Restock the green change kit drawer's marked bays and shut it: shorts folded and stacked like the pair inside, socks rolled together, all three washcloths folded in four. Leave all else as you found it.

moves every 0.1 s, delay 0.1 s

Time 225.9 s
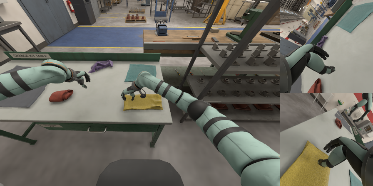C549 R482626343497600500400497509035t513515604i518564605m503564605e561586295 L422598352500600509498509400036t513485605i517436606m503437605e374548267 E500542

R501512498
R501513499500499500500
R501512499
R501508499
R501505499
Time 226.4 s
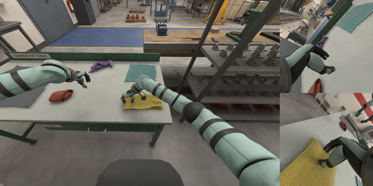C549 R481634343496600500400496501035t513516604i518563605m503564605e557588294 L422598352500600509498509400036t513485605i517436606m503437605e373548267 E500542

R501505499
Rt500499501
hold
Ri499501501
hold
R502505499
Ri500501500m500501501
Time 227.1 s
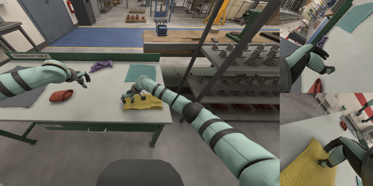C549 R481634344497600500400497501035t513515604i517563606m503563605e557588295 L422598352500600509498509400036t513485605i517436606m503437605e374548268 E500542

L502499501
hold
L501498500
Rm500502501
hold
Rt500504500i500495500m500495500
hold
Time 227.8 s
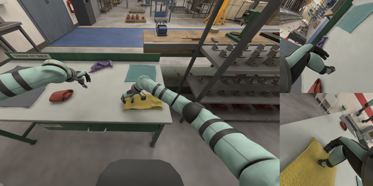C549 R481634344497600500400497501035t513515604i517563605m503563605e557588295 L422598353500600509498509400036t513485605i517436606m503437605e374548268 E500542

Rt500505500i500494500m500495500
Ri500494500m500495500
Ri500494500m500495500
Rt501500500i500494500m500495500
Ri500493500m500495500
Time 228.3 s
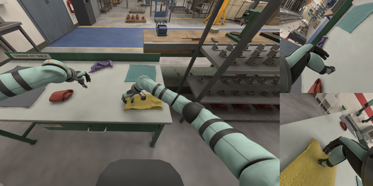C549 R481634344497600500400497501026t512517605i517556606m503556605e557588295 L422598353500600509498509400036t513485605i517436606m503437605e374548268 E500542

Ri500493499m500495500
Rt500501500i500492499m500495500
Ri500492499m500495500
Ri500497499m500495500
Rm500495500
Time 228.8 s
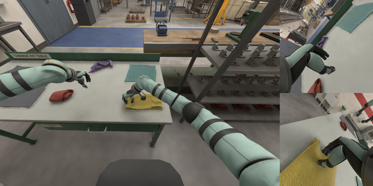C549 R481634344497600500400497501023t512515604i518550606m503550605e557588295 L422598353500600509498509400036t513485605i517436606m503437605e374548268 E500542

Ri500499499m500495500
Rt501504500i500497500m500499500
Rt502518496i499488496m500496497
Rt503533490i499479491m501491495
Rt505541482i498475486m501488493
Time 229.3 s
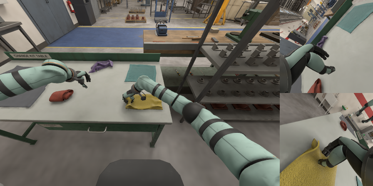C549 R481634344497600500400497501011t512520604i517544604m503545604e557588295 L422598353500600509498509400036t513485605i517436606m503437605e374548268 E500542

Rt505533484i499480488m501490495
Ri499479488m500490496
hold
Rt504531484i498477487m498489495
Rt504532483i498476487m499488494
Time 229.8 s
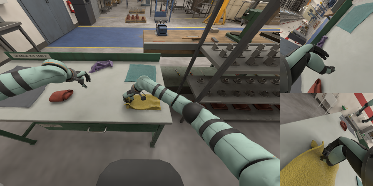C549 R481634344497600500400497501002t514527603i517542604m505542603e557589294 L422598352500600509498509400036t513485605i517436606m503437605e374548268 E500542

Rt504533483i497475487m500487494
R502503499t504534482i497475486
R503501499t504536482i497475485m501487494
R503496499500501502500t505537480i496475484m502487493
R504490499500501503500t505538480m502486493
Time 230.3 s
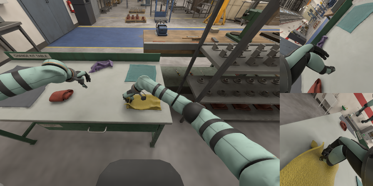C549 R481633343496600500400496501001t513526603i518540605m503539604e557588294 L422598352500600509498509400036t513485605i517436606m503437605e374548268 E500542

R506484499500500504500i496474483 L501498499
R507480498500500505500t505538480m502486492
R508480498500500505500
R508482498500500505500t505539479
R510484499500500505500
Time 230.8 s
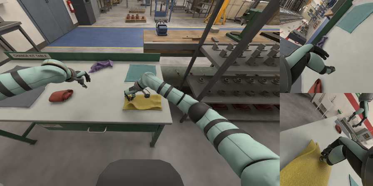C549 R484625343488599501401488502000t513527604i518540605m503539605e563588294 L422597352500600509498509400036t513485605i517436606m503437605e374548268 E500542

R512486500499500505500
R516488500500500506500
R518488499500500506500
R519490499500500505500
R519492500500500505500
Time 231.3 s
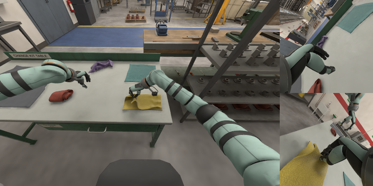C549 R491618343478598501402478502000t513527604i518540605m503539606e571589292 L422598352500600509498509400036t513485605i517436606m503437605e374548267 E500542

R515494500499500504500
R510496500500500503500
R506497499
hold
hold
